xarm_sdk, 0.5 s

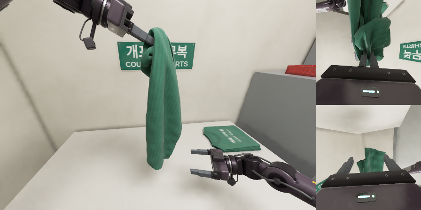R 490 -133 232, 22 96 -19, -97 22 0, 92. L 536 49 693, 39 -81 -44, 90 43 1, 8. Base. Head 3 24. Camera 148 4 650, 91 5 -41, 5 -100 0
right.set_servo_cartesian([489.6, -133.3, 232.2, 179.0, 79.2, -103.9])
right.set_gripper_position(711)
left.set_servo_cartesian([535.6, 49.2, 693.4, 178.5, 63.9, 114.0])
left.set_gripper_position(62)
base.move(0.0, 0.0, 0.0)
head.move(3.1, 23.9)

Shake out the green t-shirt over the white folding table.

right.set_servo_cartesian([490.2, -132.0, 234.2, 179.2, 79.4, -96.0])
right.set_gripper_position(649)
left.set_servo_cartesian([526.9, 53.3, 702.8, 179.0, 62.7, 98.7])
left.set_gripper_position(38)
head.move(3.0, 24.1)
